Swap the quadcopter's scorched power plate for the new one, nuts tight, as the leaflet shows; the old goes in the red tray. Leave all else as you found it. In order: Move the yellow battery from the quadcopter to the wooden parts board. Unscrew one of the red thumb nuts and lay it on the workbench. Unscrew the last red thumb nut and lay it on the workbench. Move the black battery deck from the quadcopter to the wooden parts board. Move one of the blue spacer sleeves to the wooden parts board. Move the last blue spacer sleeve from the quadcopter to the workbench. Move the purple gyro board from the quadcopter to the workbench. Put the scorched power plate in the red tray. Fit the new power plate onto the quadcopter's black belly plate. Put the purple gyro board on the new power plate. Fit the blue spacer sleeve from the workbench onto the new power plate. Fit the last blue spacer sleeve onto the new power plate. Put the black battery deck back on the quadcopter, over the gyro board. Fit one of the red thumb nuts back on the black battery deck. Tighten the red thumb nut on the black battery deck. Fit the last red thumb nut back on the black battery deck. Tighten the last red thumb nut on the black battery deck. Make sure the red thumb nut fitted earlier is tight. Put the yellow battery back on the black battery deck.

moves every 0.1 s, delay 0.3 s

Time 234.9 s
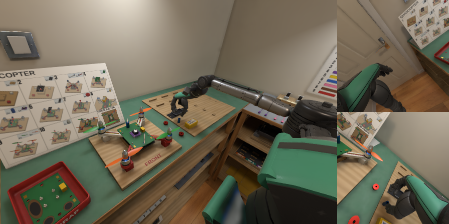C532 R524590403500600501431499572032t515523624i524571626m506570625r490540566l479539560e592539318 L384553243500600500571500429096t515512623i521394624m504394625r487393622l472396602e400547151 E454526

R501501500
hold
hold
R500500500
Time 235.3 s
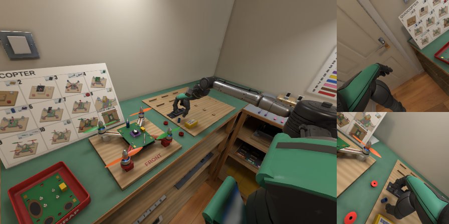C532 R526591404500600501431499572032t515523624i524571626m506570625r490540566l479539560e592539318 L384553243500600500571500429096t515512623i521394624m504394625r487393622l472396602e400547151 E454526

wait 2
R499504499499500500500
R499509498
R500515499499500499500
R500518499
R500514500
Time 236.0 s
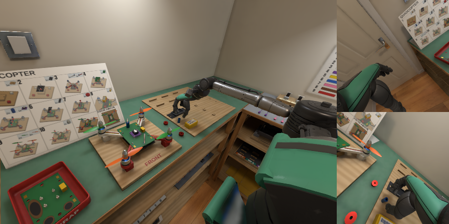C532 R526593404500600500431500572032t515523624i524571626m506570625r490540566l479539560e592539318 L384553243500600500571500429096t515512623i521394624m504394625r487393622l472396602e400547151 E454526

R500509500
R500504500
hold
hold
